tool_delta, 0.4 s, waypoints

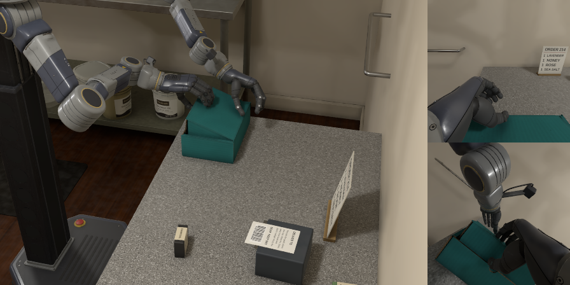R -38 923 1546, 56 83 -5, 82 -56 -8, 47, tips 16 15 125, 21 77 126, 4 77 125, -13 73 122, -28 75 109. L 107 937 1527, 15 76 -63, -99 16 -4, 30, tips 17 -24 125, 22 -69 125, 4 -69 125, -13 -70 122, -28 -72 109. Base. Camera 1031, 0 57 82, 100 0 0

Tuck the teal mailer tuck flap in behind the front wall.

R502474514500500500486t500507499i500495499m500495499r500498500l500499500 L492505508500498501518t482518498r500500500l500500500 B500500500
